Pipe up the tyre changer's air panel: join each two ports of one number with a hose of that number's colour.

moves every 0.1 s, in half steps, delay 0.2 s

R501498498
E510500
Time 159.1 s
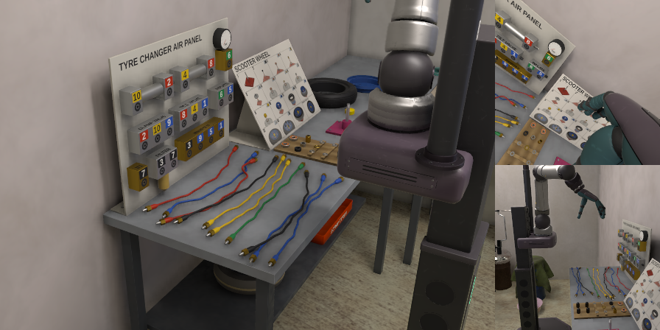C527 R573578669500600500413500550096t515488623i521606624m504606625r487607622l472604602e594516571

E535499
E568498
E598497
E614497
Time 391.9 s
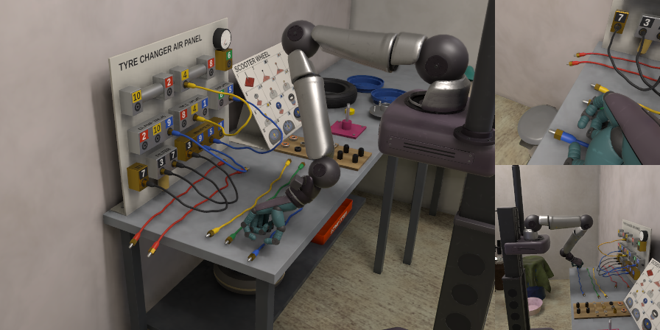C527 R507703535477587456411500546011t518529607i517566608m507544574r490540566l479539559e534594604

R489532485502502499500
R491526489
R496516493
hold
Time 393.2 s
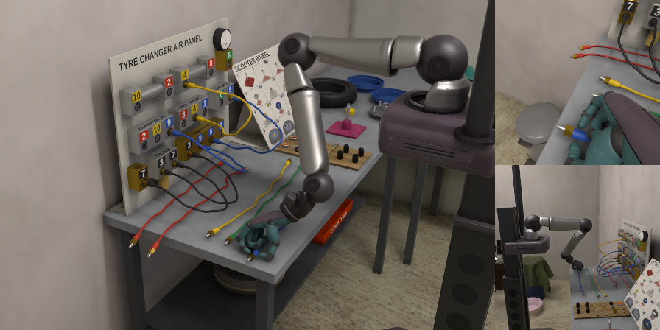C527 R503710531478588458412501548011t518529607i517566608m507544574r490540566l479539559e531600599

Ri500495500
Ri500495500
Rt500498500i500499500
Rt500505497i501494497m500500499r500500499l500501499
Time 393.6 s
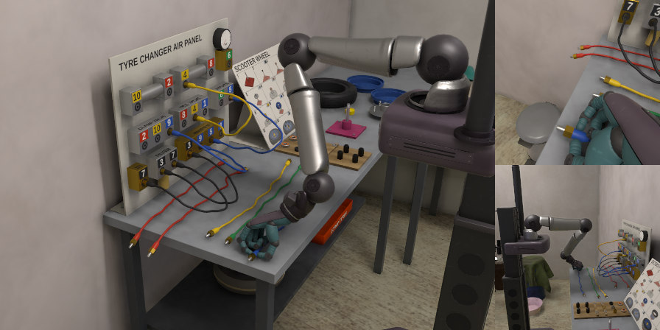C527 R504711531478588458412501548004t518533607i518560608m507544574r490540566l479539559e531601599

Rt501512494i502488493m500500497r500500497l501500497
Rt501516492i503485491l501501497
Rt501513493i503487493m500500497r500500497
R503496501t501509496i502491496m500500497r500500497l501501497
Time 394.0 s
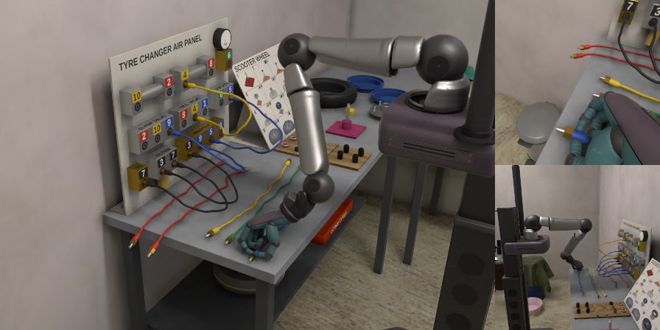C527 R503711531478588458412500548002t518534606i518557607m507544573r490540565l479539558e531601599

R500482504504502502500t500506497i501494497m500500497r500500497
R499460510506504506500i501493497m500500497r500500497l500500498
R495430519508506509500m500500497r500500497l500500498
R492406526509510511500e507432517
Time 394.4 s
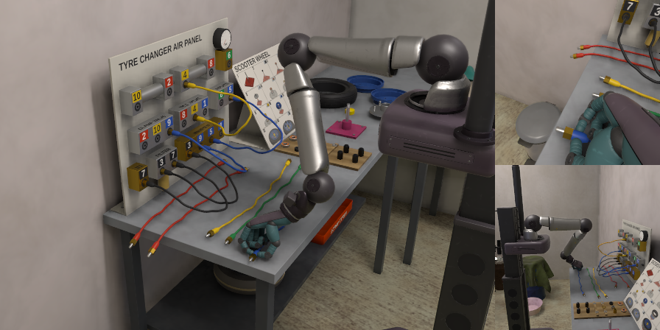C527 R504710532477588458412500548002t518534606i519557608m507544569r490540561l479540555e531600599

R486390536509516511500m500500497r500501497l500501498
R484382540508520509500t501508497i502492496m500500497
R481376543506522510500t501509496i502490495
R479376544505522509500t501511495i502489494m500501498r499501499l500501499
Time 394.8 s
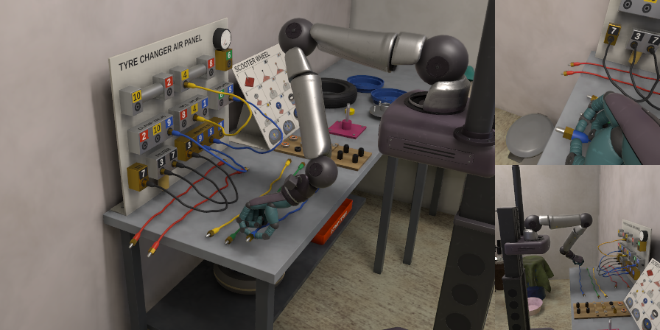C527 R502696536470588464415493553002t518534606i518557608m507544565r491540558l479540553e532590601

R479376544505522509500t501512494i502488493e537400520
R479378544504522507500t502514493i503487492r499501499
R478378545504524507500t502515491i503486491r500502499
R476378546504524507500
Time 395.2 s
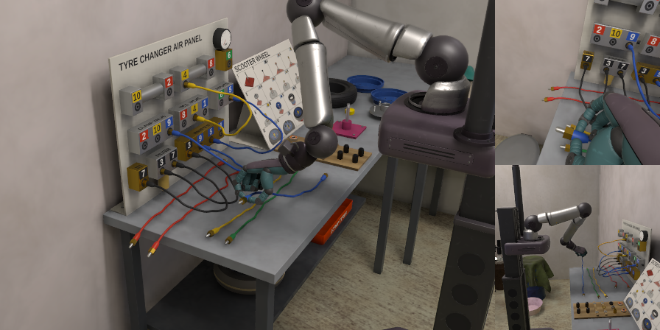C527 R497675544461588472424487563002t518534606i518557608m507545563r490542556l478542551e537572604

R478378545504524507500t502515492e561402506
R479378547504524507500e566408506
R480378549502526508500e571412503
R480378549502526508500e574414496
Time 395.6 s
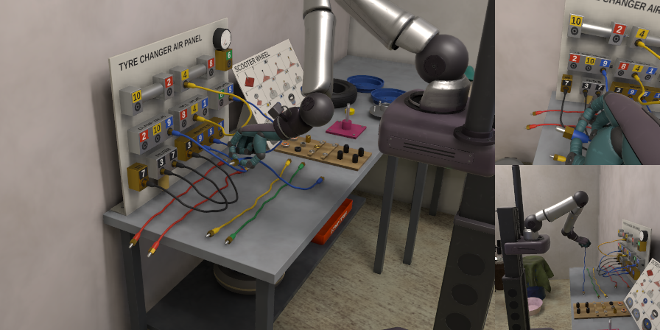C527 R493654552454587480434482573001t518534606i519557608m507545562r490543556l478542551e546554606

R481378550502526508500e577420493
R482378552501526506500e579426489
R484380556501528506500e579432489
R486382556501530506500e577438485
